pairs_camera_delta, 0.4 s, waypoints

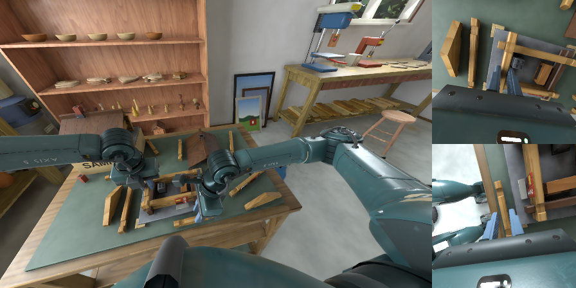R -54 211 438, -33 77 54, -24 -62 74, 23. L -226 138 476, -5 65 76, 97 -15 19, 14. Base. Camera 499, 0 -77 -64

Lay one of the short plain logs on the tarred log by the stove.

R: position x=+0 y=+5 z=+4 rotation rx=+0.0 ry=+0.1 rz=+0.0 | L: position x=+0 y=+2 z=+3 grip=-5 | base forward=+0 left=+0 turn_left=+0.0
